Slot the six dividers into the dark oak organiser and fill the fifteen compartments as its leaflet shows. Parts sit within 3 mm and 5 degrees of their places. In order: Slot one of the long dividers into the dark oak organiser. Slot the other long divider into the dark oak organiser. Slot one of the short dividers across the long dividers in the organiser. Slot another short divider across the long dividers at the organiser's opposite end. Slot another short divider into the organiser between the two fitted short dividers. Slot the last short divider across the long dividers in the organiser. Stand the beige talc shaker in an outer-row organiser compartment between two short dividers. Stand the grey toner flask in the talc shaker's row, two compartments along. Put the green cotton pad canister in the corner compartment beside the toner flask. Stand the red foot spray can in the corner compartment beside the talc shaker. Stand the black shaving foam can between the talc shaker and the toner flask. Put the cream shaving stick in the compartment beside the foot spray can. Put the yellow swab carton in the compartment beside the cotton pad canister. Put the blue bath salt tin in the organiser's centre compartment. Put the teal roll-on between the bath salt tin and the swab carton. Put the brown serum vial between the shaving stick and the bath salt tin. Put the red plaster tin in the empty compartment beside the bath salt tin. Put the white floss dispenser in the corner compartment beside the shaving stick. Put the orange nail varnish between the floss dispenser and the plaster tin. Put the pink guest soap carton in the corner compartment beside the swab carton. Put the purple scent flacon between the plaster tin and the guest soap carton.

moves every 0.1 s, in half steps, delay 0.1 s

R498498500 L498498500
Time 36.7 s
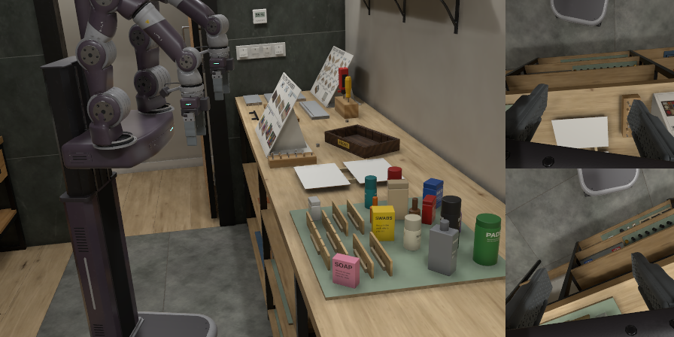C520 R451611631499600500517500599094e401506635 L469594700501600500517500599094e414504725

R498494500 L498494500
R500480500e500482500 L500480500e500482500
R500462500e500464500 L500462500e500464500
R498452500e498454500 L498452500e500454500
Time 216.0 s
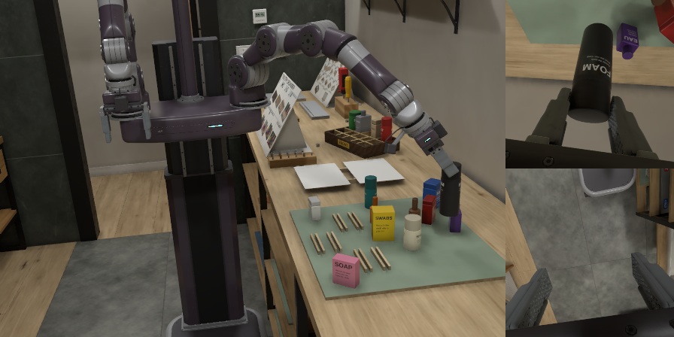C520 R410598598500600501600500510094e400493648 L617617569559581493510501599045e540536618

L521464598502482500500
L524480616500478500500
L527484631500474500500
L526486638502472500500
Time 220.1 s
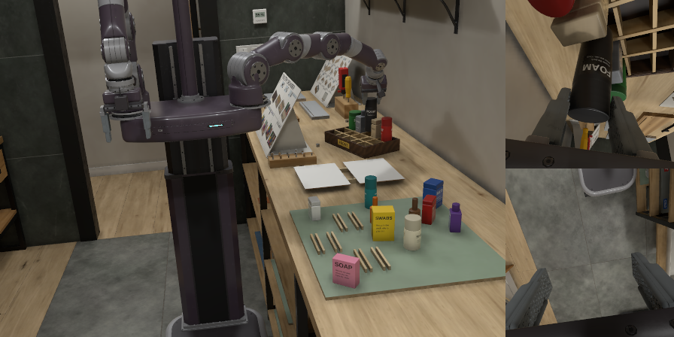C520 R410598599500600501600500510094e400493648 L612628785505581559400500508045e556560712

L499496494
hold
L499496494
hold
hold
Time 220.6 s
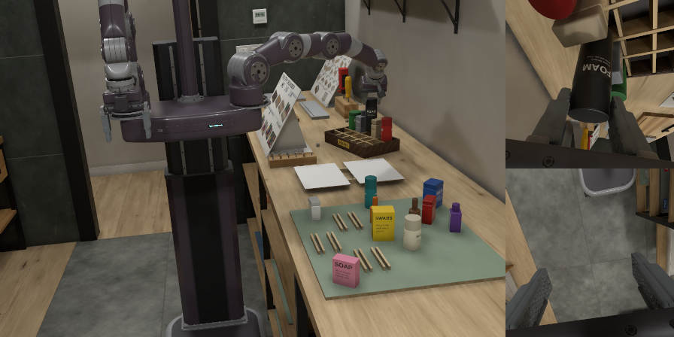C520 R410598599500600501600500510094e400493648 L613628784505581559400500508045e556560712

L497510496498500500500
L497524496
L497534496
L497536496500500498500
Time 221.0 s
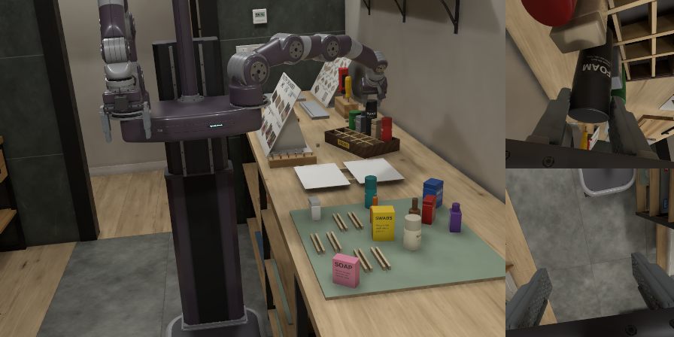C520 R410598599500600501600500510094e400493648 L613632784504581558400500508045e556564712

L497534496
L497530496
L497526496
L500518498
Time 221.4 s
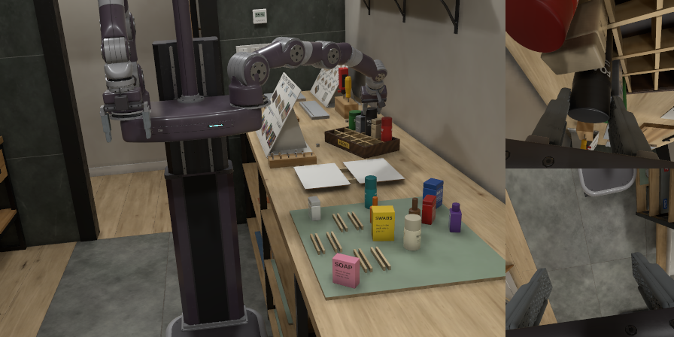C520 R410598599500600501600500510094e400493648 L613640784505582558400501507045e557570713

L500508498
L497500496
hold
hold
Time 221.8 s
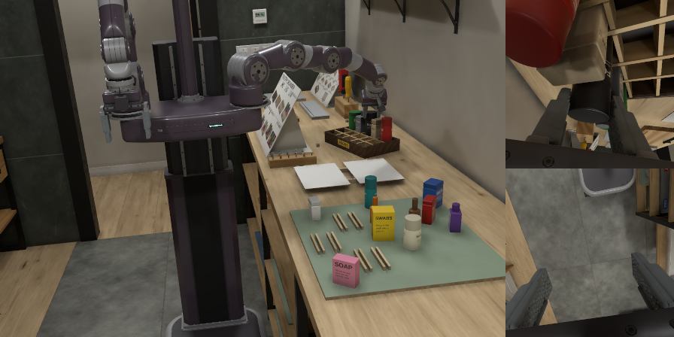C520 R410598599500600501600500510094e400493648 L613642784505581558400501508045e557571713

L498500498498500500510
L497500496500500500507
L498496498500500500500
hold
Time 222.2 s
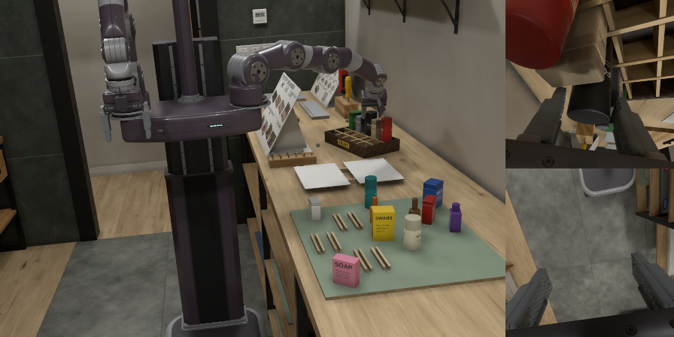C520 R410598599500600501600500510094e400493648 L613642784505581558400501508052e557571713

hold
L497498496
hold
hold
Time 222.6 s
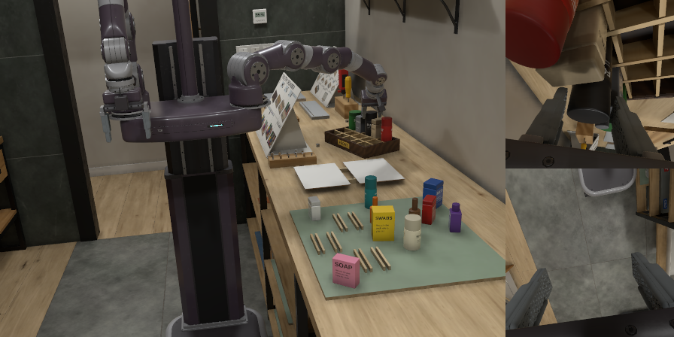C520 R410598599500600501600500510094e400493648 L613642784505582558400501508052e557571713

hold
L498468498
L499438496
L506430480500502500500
L516440456498508500500
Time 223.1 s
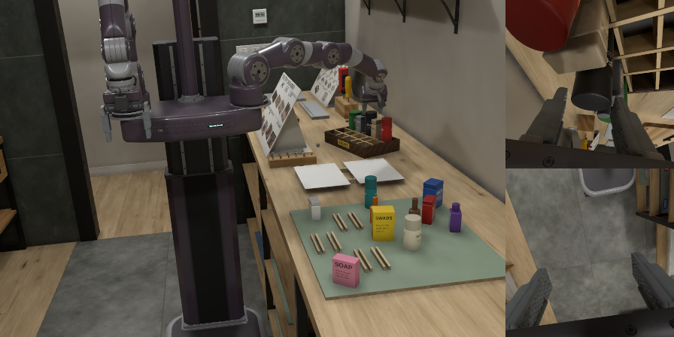C520 R410598599500600501600500510094e400493648 L613634783505581558400501508052e557563712

Re500502500 L532456423498516500500e511432463
L545474394496522501500e513440451
L549488375494526501500e515452442
Re502498498 L548498369494528503500e515462440
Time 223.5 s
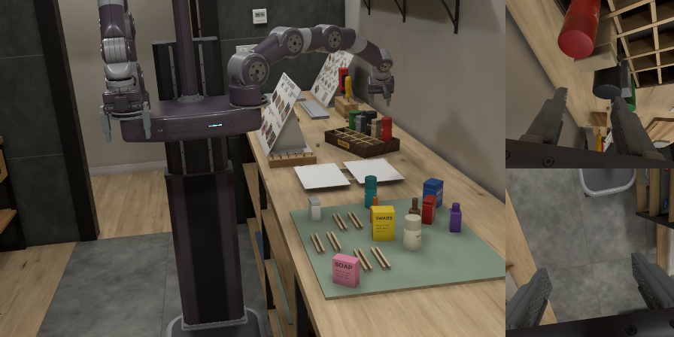C520 R410598599500600501600500510094e400493648 L621627766512582555402501521052e559550702

L544502367494530503500
L540504366494534501500
L535502365492536501500
L531504364493536503500
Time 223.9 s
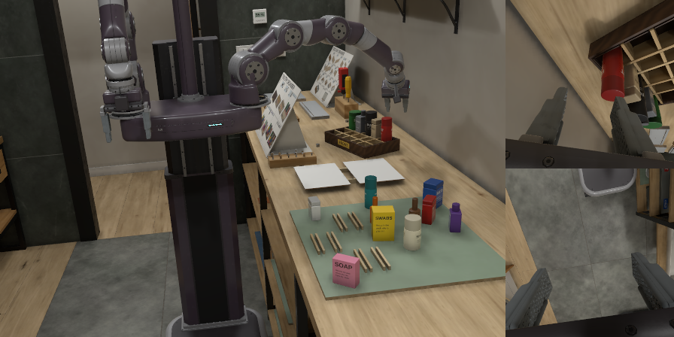C520 R410598599500600501600500510094e400493648 L631627738523584549410500543052e561543689

L528504360493538503500
L524504361493540503500
L518506360493542505500
L512504359493542505500
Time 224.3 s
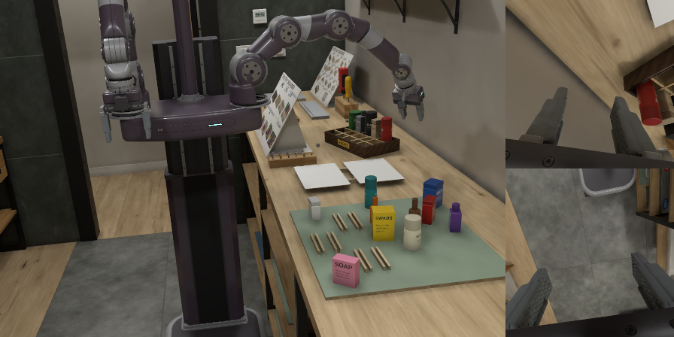C520 R410598599500600501600500510094e400493648 L637628709533587537425500566052e561539677

L506504358493542505500
L500504360495544505500
L495504358495546507500
L490504359495544507500
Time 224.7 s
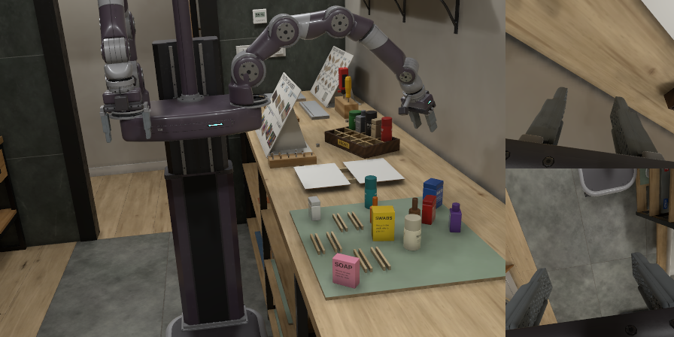C520 R410598599500600501600500510094e400493648 L638630680539589523449500586052e561536665

L484504361495544507500
L478504362496544509500
L472506363496544509500
L466506364498544509500
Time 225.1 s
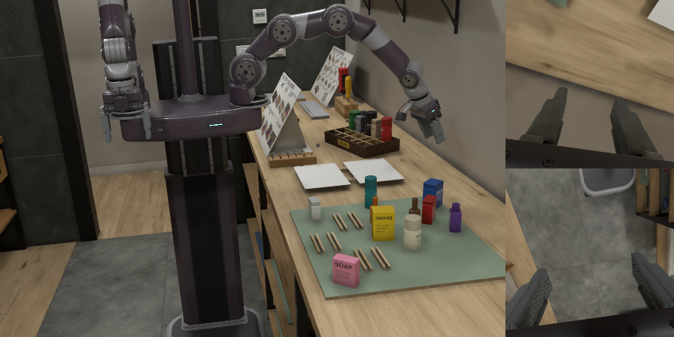C520 R410598598500600501600500510094e400493648 L635631650538592509479499598052e559535653

L460504367497544507500
L457504368497544507500
L451504371500542508500
L447504372500540508500
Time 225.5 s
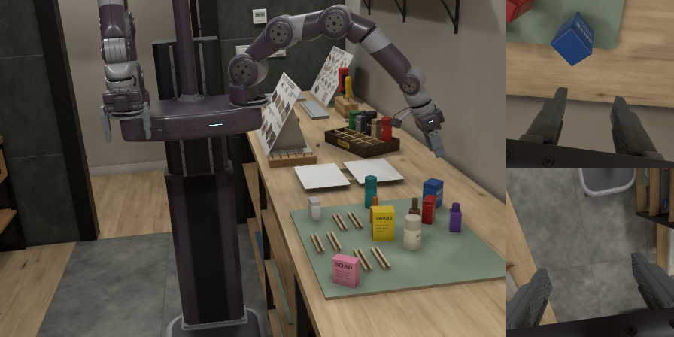C520 R410598598500600501600500510094e400493648 L627632622535594497510499599052e556535641

L441504373499538506500
L437504373499536506500
L434502378499536506500
L429504381501534506500
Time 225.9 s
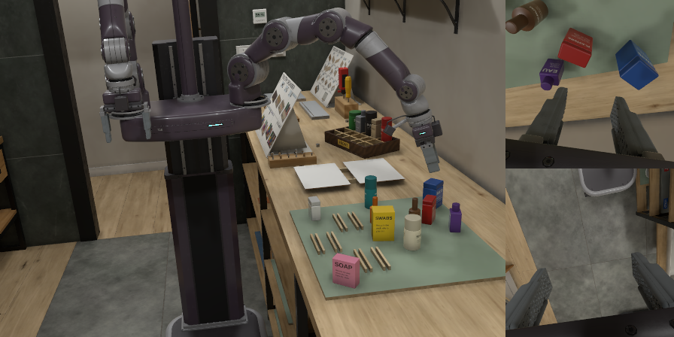C520 R410598598500600501600500510094e400493648 L615633595528595490536499593052e551537629

L427504384501532506500
L424506388501530506500
L428510400501526504500
L437518416501520504500
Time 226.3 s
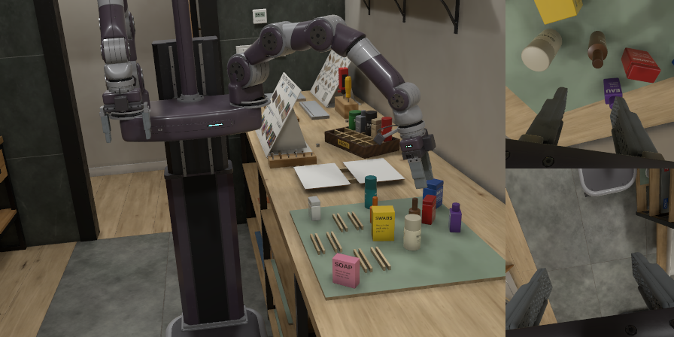C520 R410598598500600501600500510094e400493648 L600634571522597486556499583052e544541617

L454526442498514502500
L471530467498508502500
L485518487498504500500
hold
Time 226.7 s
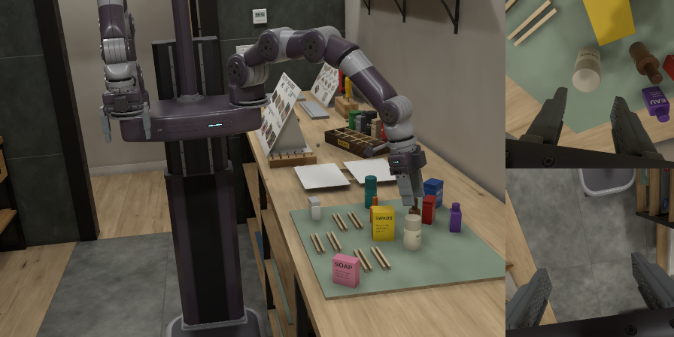C520 R410598598500600501600500510094e400493648 L592640560519597485563500577052e542547612

hold
hold
L498498500
hold
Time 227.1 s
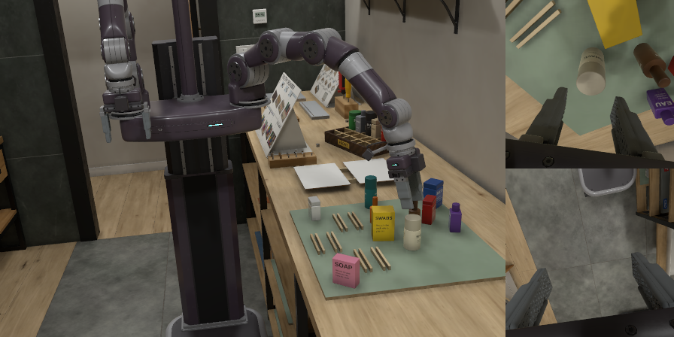C520 R410598598500600501600500510094e400493648 L592640560519597484564500577052e542547612

L498506500500500500508
L500518502
L500532502
L498542500
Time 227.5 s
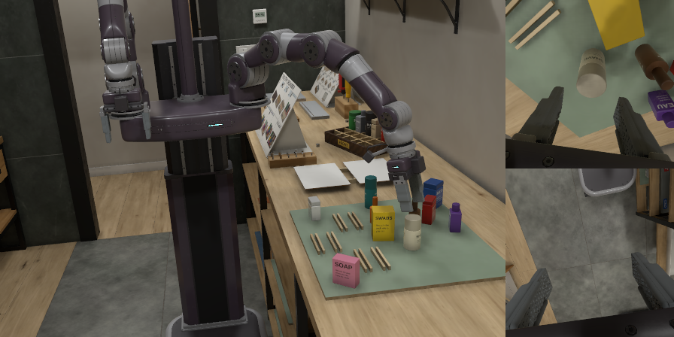C520 R410598598500600501600500510094e400493648 L592643560519597484564500577060e542550611

L498544500500500500500
L498538500
L498530502
L498522502
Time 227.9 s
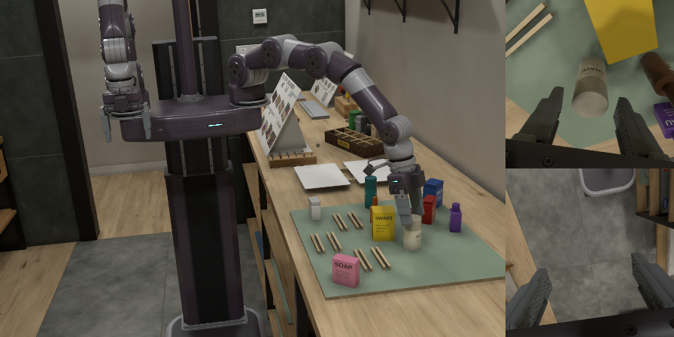C520 R410598598500600501600500510094e400493648 L592653559518597485564500577060e543557610

L496512503
L496502503
hold
hold
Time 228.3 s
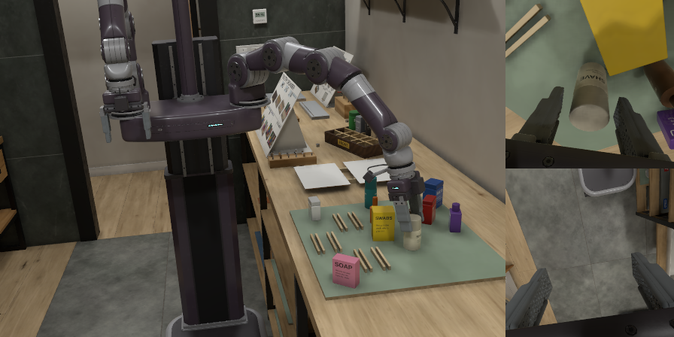C520 R410598598500600501600500510094e400493648 L592655559519597484564500577060e543559610

hold
hold
L499498504
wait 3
L496496503500500500476
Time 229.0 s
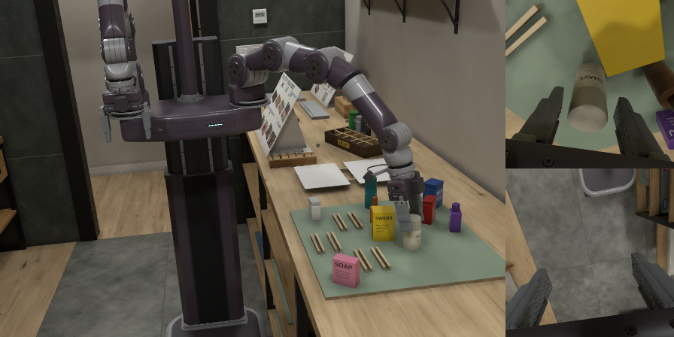C520 R410598598500600501600500510094e400493648 L592655560519597484564500577060e544559610

hold
hold
hold
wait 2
L501468506500498500504
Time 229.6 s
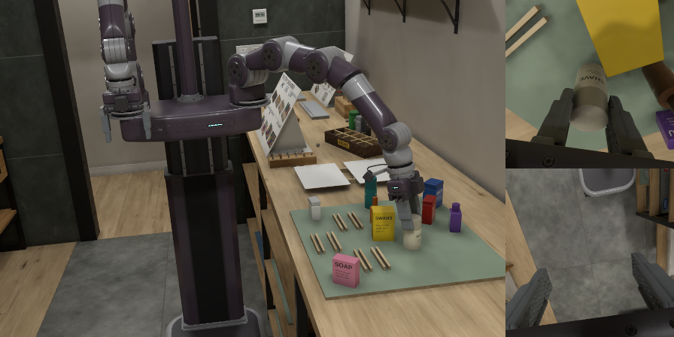C520 R410598598500600501600500510094e400493648 L592655560519597484564500577039e543559610

L504434511
L508406521500498500500
L510396533500496500500
L512392541500494500500
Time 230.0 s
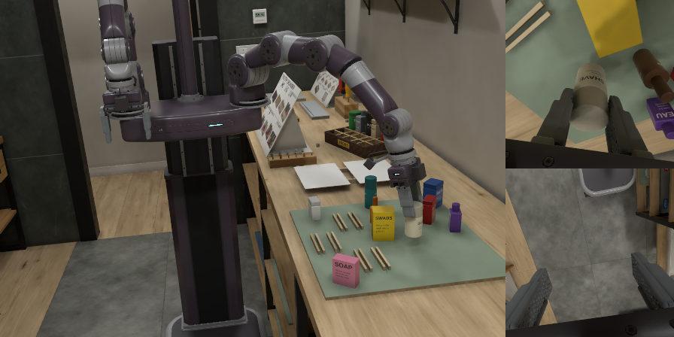C520 R410598598500600501600500510094e400493648 L594642563519597484563500578039e543544614

L514394542502492500500
L514414544502492502500
L518438552500492502500
L524466573500488500500
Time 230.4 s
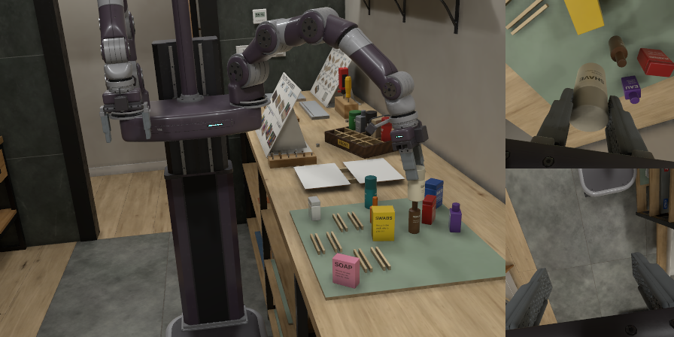C520 R410598598500600501600500510094e400493648 L597623572520597485558500581039e542530622

L528486594502482500500
L527498609502480500500
L528500613500478500500
L524504614500478500500
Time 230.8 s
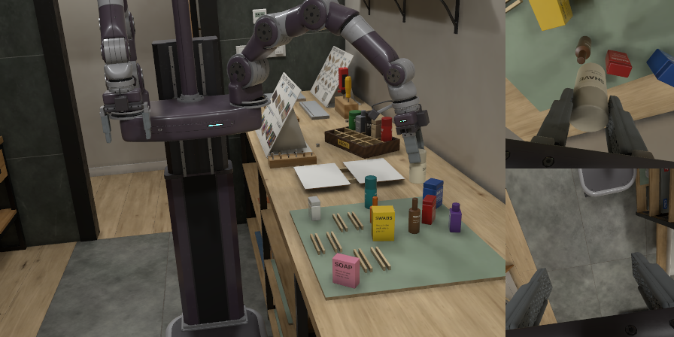C520 R410598598500600501600500510094e400493648 L603620591521597488548500588039e544524632

L520506614502476500500
L516506615502474500500
L512508616502474500500
L510508618502474500500
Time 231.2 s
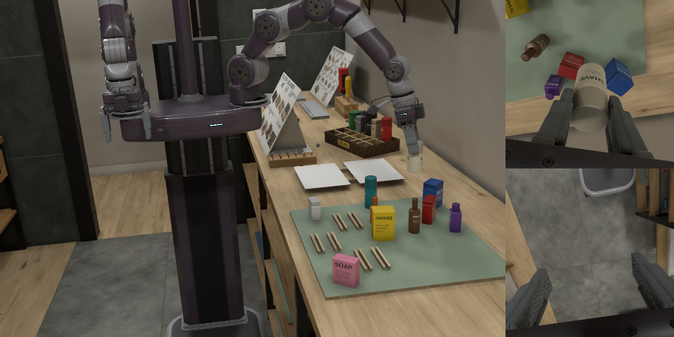C520 R410598598500600501600500510094e400493647 L607622615523597492531501595039e547521644

L508508619502474500500
L508508617500474500500
L504508615500474500500
L504506617502472500500
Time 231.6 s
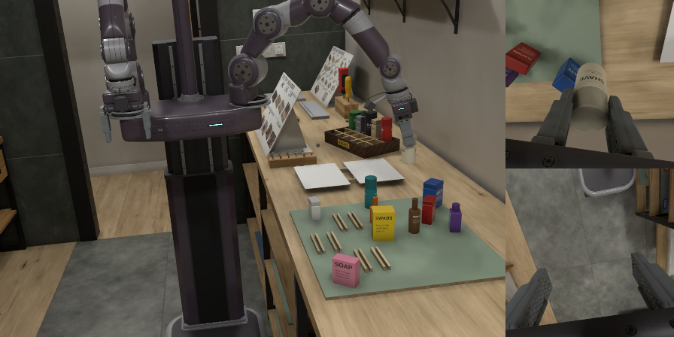C520 R410598598500600501600500510094e400493648 L609625640524597496513501599039e548519655

L500508618502472500500
L498510616502474500500
L498508616502474500500
L498508616502472500500
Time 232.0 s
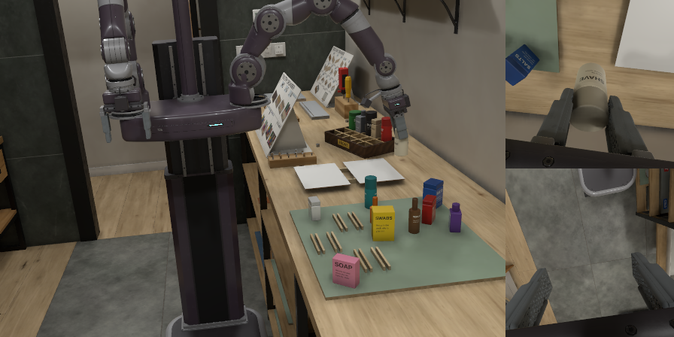C520 R410598599500600501600500510094e400493648 L610627664525597501494501600039e549520667

L496508617502472500500
L496508617502474500500
L496508617502474500500
L496508617502474500500
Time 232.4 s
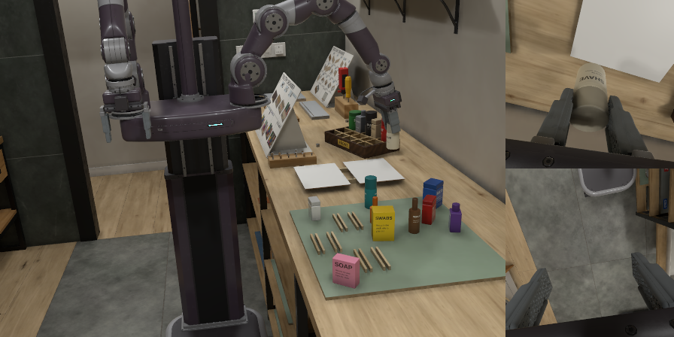C520 R410598599500600501600500510094e400493648 L609629689524597506475501597039e550522679

L495508615502474500500
L496508617502474500500
L496508617500476500500
L497508615502476500500
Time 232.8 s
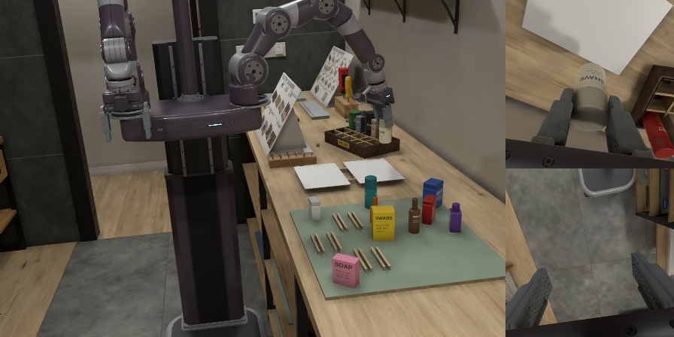C520 R410598599500600501600500510094e400493648 L609631714522597510457501590039e551527692

L500508616502478500500
L499510614502478500500
L501510614502480500500
L502518607502482500500
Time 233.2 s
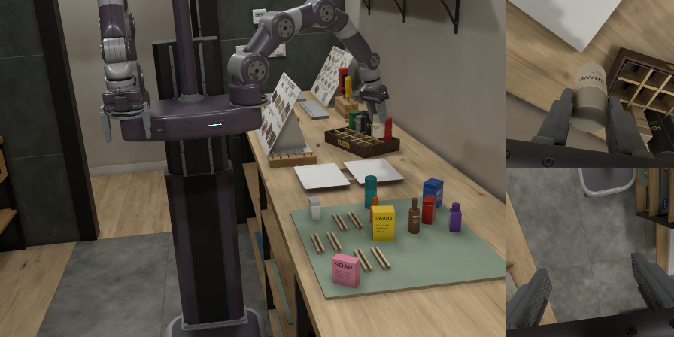C520 R410598599500600501600500510094e400493648 L609634738520597513443501582039e551535704

L504526595502484498500
L503534569502488498500
L501532538
L501520516
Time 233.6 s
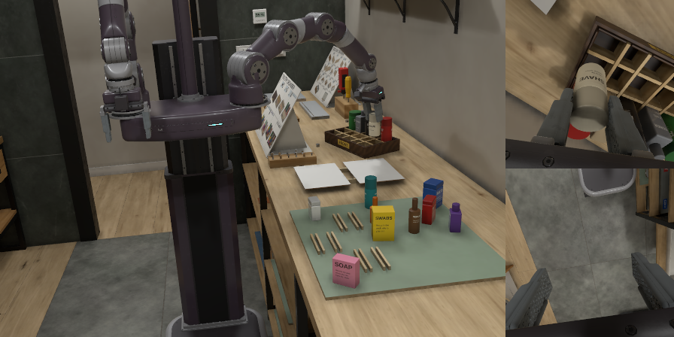C520 R410598599500600501600500510094e400493648 L609640756518597514435501576039e552547713

L500504502502498500500
hold
hold
L498498498
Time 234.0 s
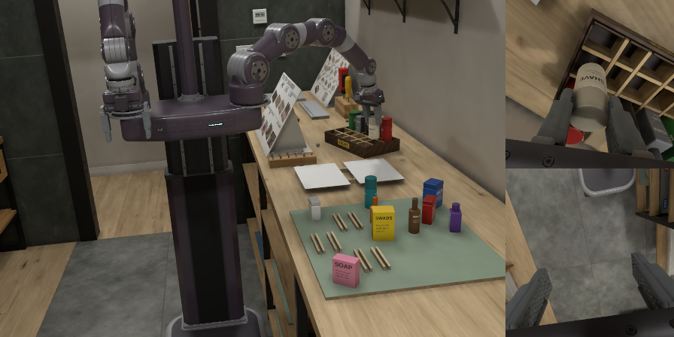C520 R410598599500600501600500510094e400493648 L610642757518597515435500576039e552548713

hold
hold
L499498496
hold
hold
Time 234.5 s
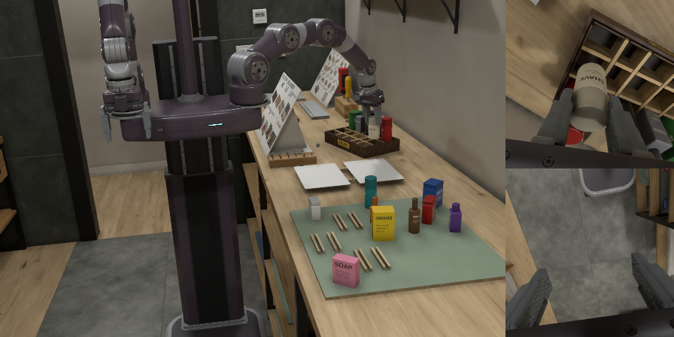C520 R410598599500600501600500510094e400493648 L610642757518597515435500576039e553549713

hold
L497506494
L499518494502502500500
L499526494
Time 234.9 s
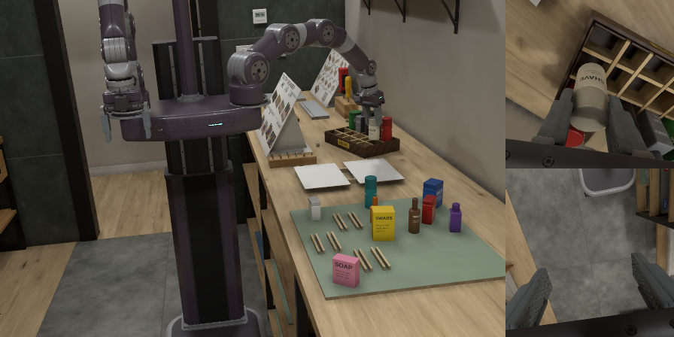C520 R410598599500600501600500510094e400493648 L610644756518597516435500576039e553550713

L499528496
L498530498
L498530498
L498526498
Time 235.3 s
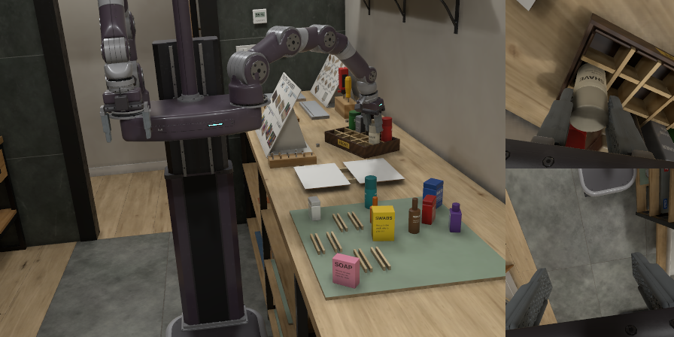C520 R410598599500600501600500510094e400493648 L610651756518597516435500576039e554555713

L498524498
L498518498
L498512498
L498504498
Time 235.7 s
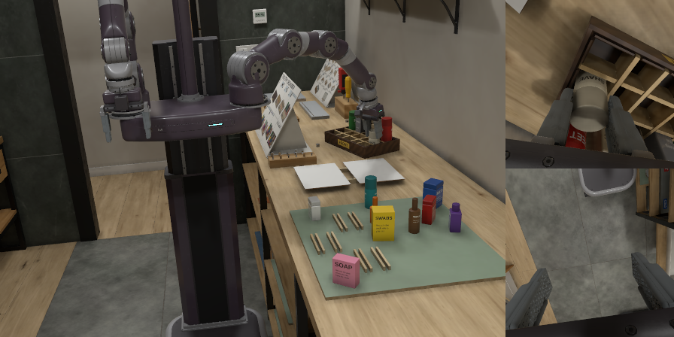C520 R410598599500600501600500510094e400493648 L610656756519597516435500576039e554559714

L498500498
hold
hold
L498500498500500502537
hold
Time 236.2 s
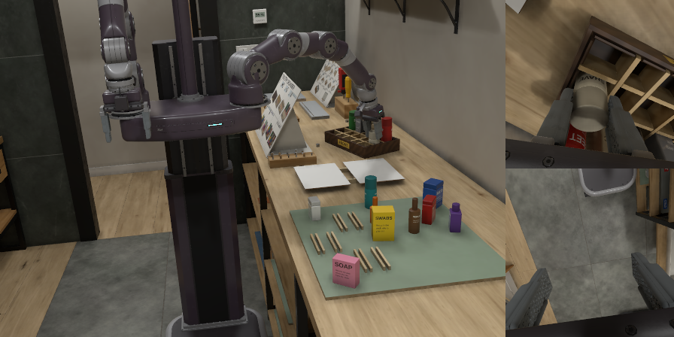C520 R410598599500600501600500510094e400493648 L610656756518597516435500576060e554559714

L500498498
hold
hold
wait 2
L496470491
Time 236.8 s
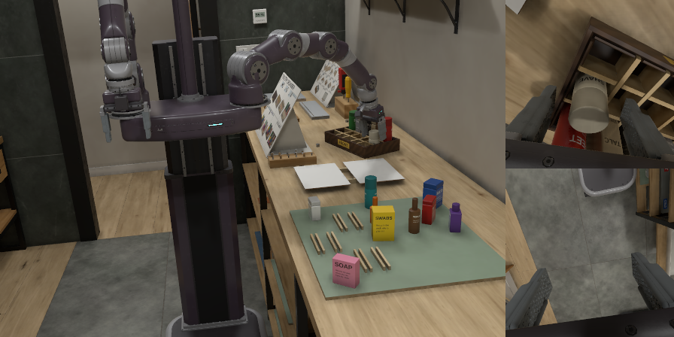C520 R410598599500600501600500510094e400493648 L610657756518597516435499576076e554560714

L496440478500504500500
L493420463500510500500
L490420445498516500500
L487442423498522502500
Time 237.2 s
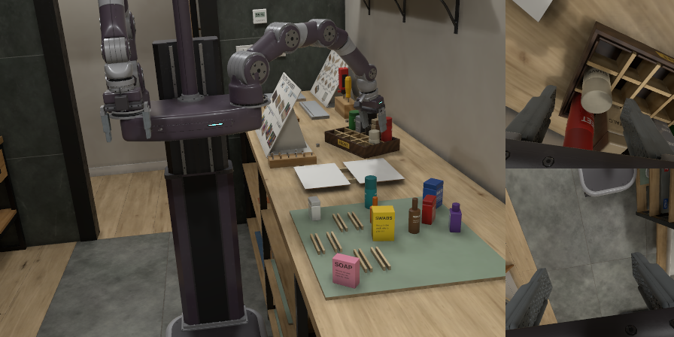C520 R410598599500600501600500510094e400493648 L609642749519597515441500580076e552544709

L486470403497528505500
L486488385497536505500
L486492370497542505500
L486494364497546505500
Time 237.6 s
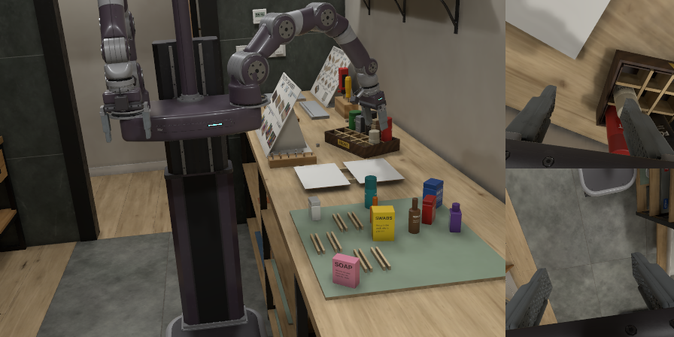C520 R410598599500600501600500510094e400493648 L606639726520598509462499593076e552533699

L486494362497548507500
L486494362497552507500
L488494364497554507500
L489494366497554507500
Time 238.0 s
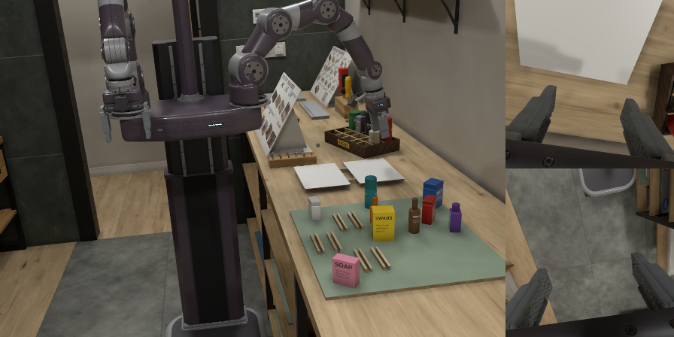C520 R410598599500600501600500510094e400493648 L604638698518598502498499600076e552527685

L489494366497554507500
L486494364499556506500
L485494366499556506500
L485494366499556506500
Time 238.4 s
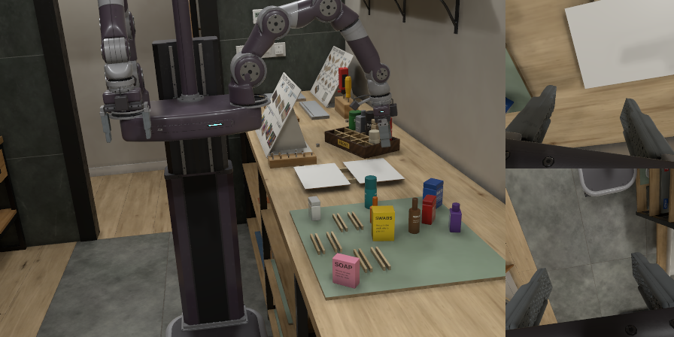C520 R410598599500600501600500510094e400493648 L602637670513599496537499593076e553525670

L483494367501556506500
L481494367501558504500
L479494370501558504500
L475494370503556506500
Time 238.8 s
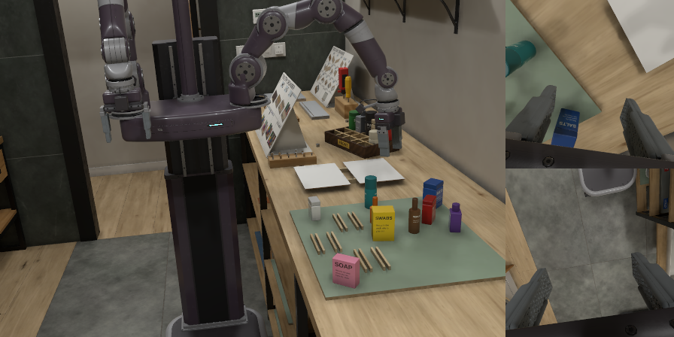C520 R410598598500600501600500510094e400493648 L599636642507600494572499570076e552525655

L473496371503554506500
L471496369503554504500
L466498374502552502500
L460498375502550502500
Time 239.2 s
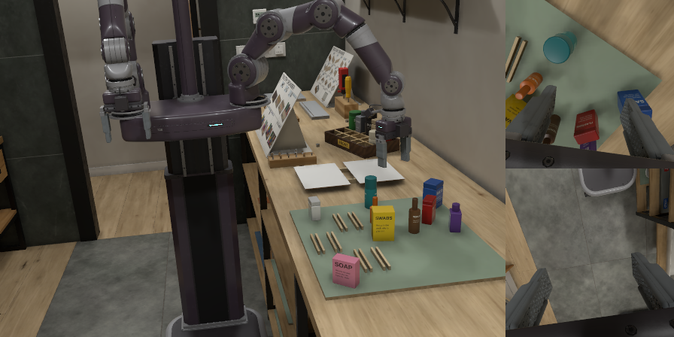C520 R410598598500600501600500510094e400493648 L594636615503600496593499537076e549528639

L456498376502548502500
L452498377502546502500
L449500383502542502500
L448506396500536502500
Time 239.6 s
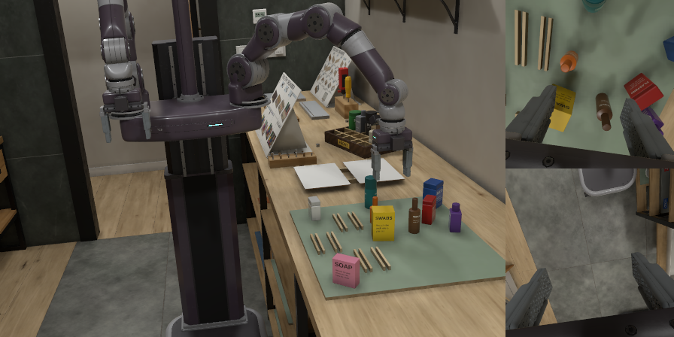C520 R410598598500600501600500510094e400493648 L584636590501600499600499505076e544533624

L453514411500530500500
L464522440500520500500
L477526466500512500500
L489516486
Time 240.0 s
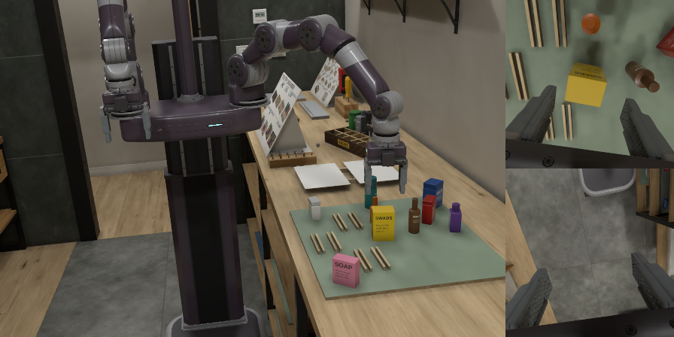C520 R410598598500600501600500510094e400493648 L577640576500600501599500489076e540540615

hold
L496498501
hold
L496500501
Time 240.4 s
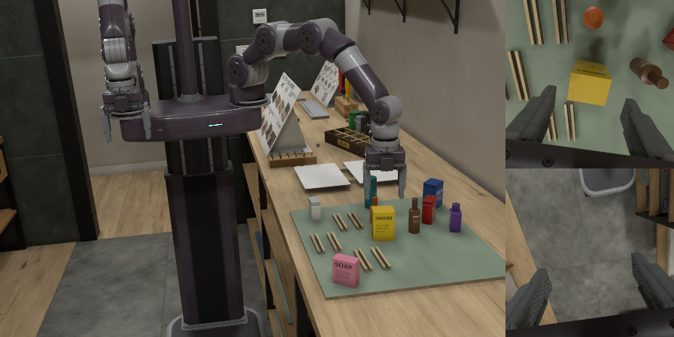C520 R410598598500600501600500510094e400493648 L577641575500600500599500489076e540540615

L498512500
L496526501
L496538501
L496542501498500498500
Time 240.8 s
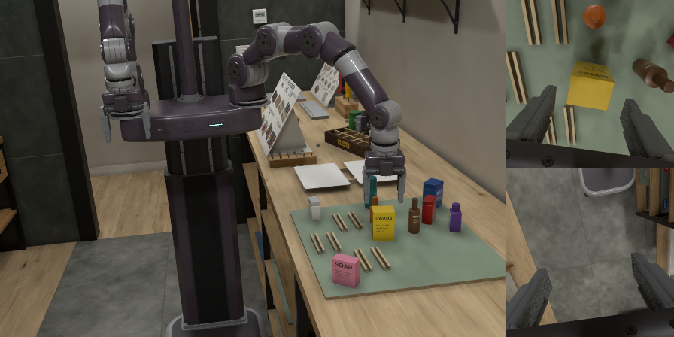C520 R410598598500600501600500510094e400493648 L577646575500600500599500489076e541544614

L496540503
L498532502
L498524502
L498516500
